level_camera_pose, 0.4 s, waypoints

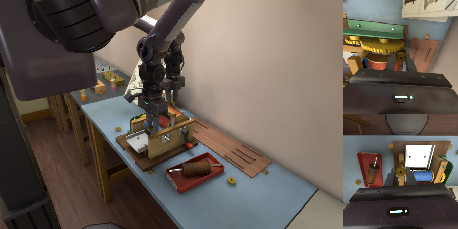R -56 423 644, 0 100 -1, -69 0 73, 26. L 16 430 873, 1 100 0, 78 0 62, 25. Base. Camera 1444, 2 49 87, 100 -4 0
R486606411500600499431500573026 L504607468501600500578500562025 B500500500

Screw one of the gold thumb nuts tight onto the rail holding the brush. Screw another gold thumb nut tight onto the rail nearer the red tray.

R486607412500600500431500573017 L504607468500600500578500562015
